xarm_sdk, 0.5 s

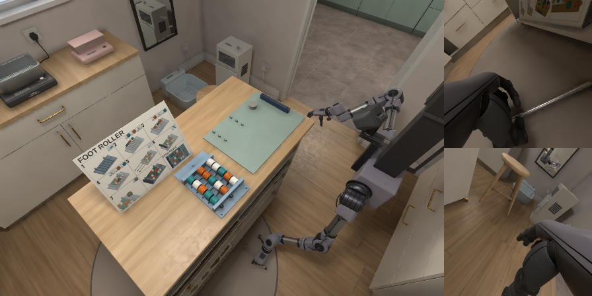R 488 -386 454, 0 0 -100, 100 0 0, 96, tips 15 -12 123, 26 105 124, 5 106 125, -16 106 122, -40 102 103. L 261 604 20, 0 0 -100, 4 -100 0, 8, tips 16 -30 109, 22 -63 110, 5 -44 75, -11 -40 66, -27 -38 60. Base. Camera 228 1024 1837, 38 -44 -81, -76 -65 0
right.set_servo_cartesian([487.7, -386.5, 454.3, 180.0, 0.0, 90.0])
right.set_gripper_position(850)
right.move_thumb(15.0, -12.1, 123.1)
right.move_index(25.9, 105.4, 124.4)
right.move_middle(5.0, 106.3, 125.3)
right.move_ring(-16.1, 106.2, 121.7)
right.move_little(-39.7, 102.0, 103.2)
left.set_servo_cartesian([261.2, 603.6, 20.0, 179.9, -0.1, 2.1])
left.set_gripper_position(75)
left.move_thumb(15.7, -29.8, 108.7)
left.move_index(22.3, -63.0, 109.7)
left.move_middle(5.0, -43.6, 74.9)
left.move_ring(-11.3, -39.6, 66.4)
left.move_little(-27.0, -37.6, 59.9)
base.move(0.0, 0.0, 0.0)

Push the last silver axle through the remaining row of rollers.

right.set_servo_cartesian([487.3, -386.3, 454.1, 180.0, 0.0, 90.0])
right.move_thumb(15.0, -12.0, 123.1)
left.set_servo_cartesian([261.0, 603.6, 12.0, 179.9, 0.0, 3.1])
left.set_gripper_position(78)
left.move_thumb(15.6, -29.9, 108.7)
left.move_index(22.2, -63.3, 109.9)
left.move_middle(5.0, -43.3, 74.1)
left.move_ring(-11.3, -39.5, 66.4)
left.move_little(-27.1, -37.6, 59.9)
base.move(0.0, -0.1, 0.0)
